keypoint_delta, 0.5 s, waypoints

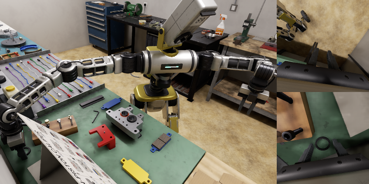R -450 650 478, 0 100 0, 54 0 -84, 64. L 547 517 657, 0 100 0, 83 0 -56, 28. Base. Camera 664, 3 56 83, 100 -6 0

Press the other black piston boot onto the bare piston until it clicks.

R501492500513501480486501522 L500500500500500500500500500 B500500500
